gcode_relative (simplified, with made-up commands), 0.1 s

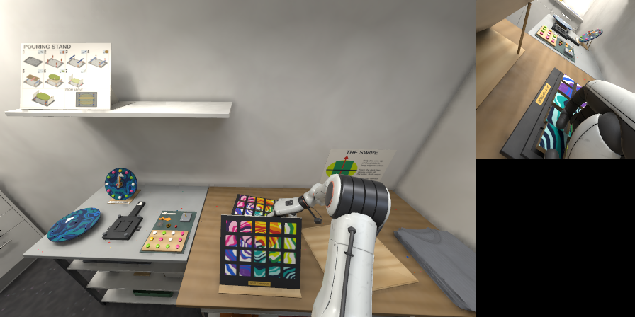R 608 -52 35, 2 9 -100, 19 98 9, 22, tips 24 37 155, 24 97 157, 9 64 89, -14 61 80, -31 59 72. Base. Camera 32 158 792, 87 2 -50, 3 -100 0

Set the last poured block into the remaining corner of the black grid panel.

G91 G1 X-0.5 Y0.3 Z-2.2 A0.0 B0.0 C0.0 S6.7
